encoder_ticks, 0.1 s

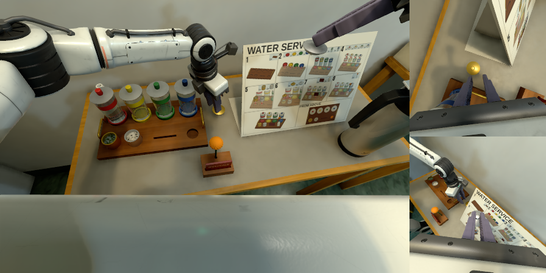R joints 105 72 -85 109 107 -69 -10, 501 -248 348, 41 46 -79, 74 -67 0, 12. L joints 84 8 -101 69 87 -64 10, 544 -34 74, 12 -18 -98, -79 -61 1, 31. Torso joints 386. Base. Head 0 60. Camera 137 0 558, 50 0 -87, 0 -100 0
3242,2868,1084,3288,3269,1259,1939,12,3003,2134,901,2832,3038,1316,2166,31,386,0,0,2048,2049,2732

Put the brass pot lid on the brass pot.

3242,2868,1085,3288,3270,1259,1939,0,2979,2080,916,2714,3047,1327,2067,31,386,0,0,2048,2049,2732
